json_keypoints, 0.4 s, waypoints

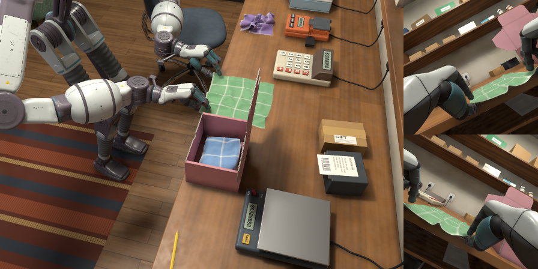R 594 -118 769, 67 23 -70, 69 14 71, 0, tips 22 46 154, 25 70 155, 9 55 92. L 554 88 768, 73 0 -69, -68 -13 -72, 3, tips 22 -40 153, 24 -73 155, 8 -55 93. Base. Camera 1005 -1024 1743, -28 60 -75, 91 42 0
{"right": {"points": [513.2, -145.6, 853.5, 587.2, -119.1, 762.3, 601.0, -116.3, 776.5], "thumb": [21.6, 46.1, 153.7], "index": [24.7, 69.5, 155.4], "middle": [8.8, 54.6, 92.3]}, "left": {"points": [466.4, 87.7, 850.9, 545.7, 86.4, 760.1, 561.5, 89.4, 776.8], "thumb": [21.7, -40.4, 153.1], "index": [24.3, -73.3, 154.9], "middle": [8.4, -54.7, 92.8]}, "base": [0.0, 0.0, 0.000]}

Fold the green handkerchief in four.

{"right": {"points": [516.6, -144.8, 866.5, 590.4, -118.4, 775.1, 604.6, -115.4, 789.7], "thumb": [21.6, 53.7, 153.8], "index": [24.9, 64.7, 154.8], "middle": [8.8, 54.6, 92.5]}, "left": {"points": [469.8, 88.4, 864.0, 550.2, 87.2, 774.4, 563.8, 89.9, 788.8], "thumb": [20.8, -46.9, 153.1], "index": [24.5, -65.3, 155.0], "middle": [8.4, -54.7, 93.1]}, "base": [0.0, -0.1, 0.000]}
